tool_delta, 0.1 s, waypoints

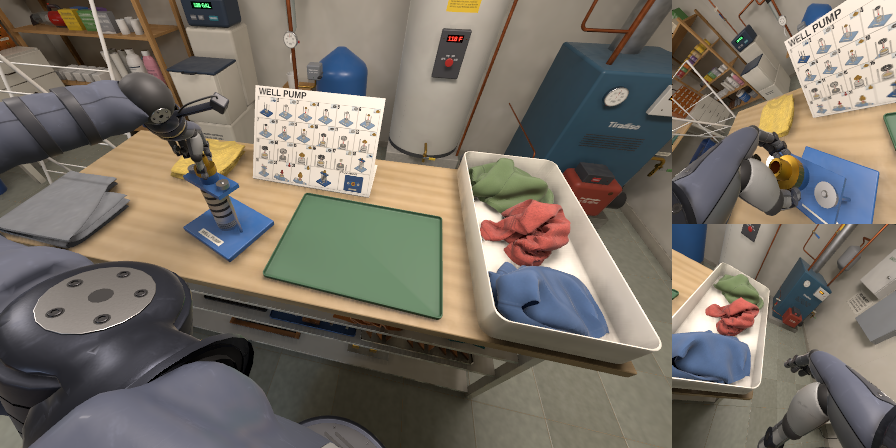R 536 312 107, 0 100 0, 59 0 81, 96, tips 15 -12 123, 21 106 124, 4 106 125, -13 107 122, -28 104 102. L -311 366 527, 0 100 -1, 30 -1 -95, 44, tips 15 -17 125, 24 -75 126, 6 -75 126, -10 -40 66, -21 -39 59. Base. Head 36 47. Camera 586, 0 73 68, 100 0 0

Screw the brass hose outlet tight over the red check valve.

R500500500500500500500 L500500500500500514482t502473494i499512498m500514496r500500496l501500496 B500500500 E500500
